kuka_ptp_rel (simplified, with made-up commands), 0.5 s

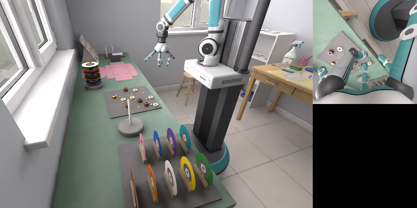R joints 46 -3 139 0 45 -136, 288 -238 220, 0 0 -100, 0 100 0, 48, tips 0 1 141, 118 -38 124, 28 38 147, -28 38 147, -118 -38 124. Torso joints 651. Base. Camera 720 864 606, -29 -79 -54, -94 33 2

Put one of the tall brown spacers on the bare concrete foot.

PTP_REL {A1 -2.93, A2 12.31, A3 -6.73, A4 6.45, A5 -6.26, A6 10.75}
GRIP(53.4)
SET_thumb({thumb_x 0.0, thumb_y -35.6, thumb_z 5.9})
SET_index({index_x -5.1, index_y 1.9, index_z 5.0})
SET_middle({middle_x -7.7, middle_y -9.8, middle_z -0.2})
SET_ring({ring_x 7.7, ring_y -9.8, ring_z -0.2})
SET_little({little_x 5.1, little_y 1.9, little_z 5.0})
